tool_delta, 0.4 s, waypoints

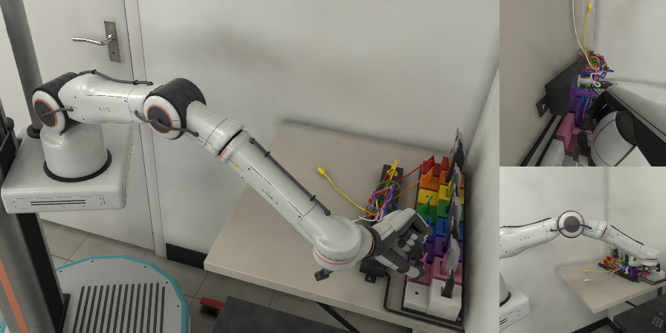R 410 871 796, 81 56 -16, 23 -7 97, 0, tips 24 52 155, 26 78 158, 9 64 89, -14 61 79, -31 60 72. Base. Camera 919, 1 61 79, 100 -2 0

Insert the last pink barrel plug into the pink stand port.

R508499504499497502500t505530482i507471479m500500500r500500500l501499501 B500500500
